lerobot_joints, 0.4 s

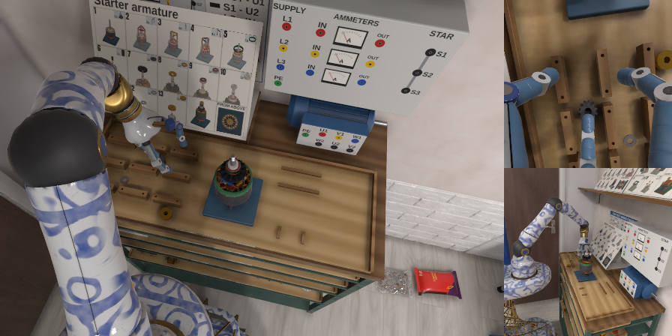R joints -21 35 7 91 -26 71 -104, 501 115 79, -6 -42 -91, -80 56 -21, 76, tips 0 -46 146, 39 23 146, -40 23 147. Torso joints 506. Base. Camera 120 -158 797, 48 7 -87, 22 -97 4
{"j1.pos": -21.0, "j2.pos": 35.3, "j3.pos": 6.6, "j4.pos": 91.3, "j5.pos": -25.6, "j6.pos": 70.7, "j7.pos": -103.6, "grip.pos": 53, "thumb_x.pos": 0.0, "thumb_y.pos": -46.0, "thumb_z.pos": 146.5, "index_x.pos": 39.3, "index_y.pos": 23.2, "index_z.pos": 146.3, "middle_x.pos": -39.7, "middle_y.pos": 22.9, "middle_z.pos": 146.6, "t1.pos": 505.6, "forward.pos": 0.0, "left.pos": 0.0, "turn_left.pos": 0.0}

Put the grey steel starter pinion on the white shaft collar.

{"j1.pos": -21.1, "j2.pos": 35.6, "j3.pos": 6.5, "j4.pos": 91.6, "j5.pos": -25.9, "j6.pos": 70.0, "j7.pos": -103.3, "grip.pos": 53, "thumb_x.pos": 0.0, "thumb_y.pos": -46.4, "thumb_z.pos": 146.0, "index_x.pos": 38.8, "index_y.pos": 22.6, "index_z.pos": 146.4, "middle_x.pos": -39.4, "middle_y.pos": 22.3, "middle_z.pos": 146.7, "t1.pos": 505.5, "forward.pos": 0.0, "left.pos": 0.0, "turn_left.pos": 0.0}
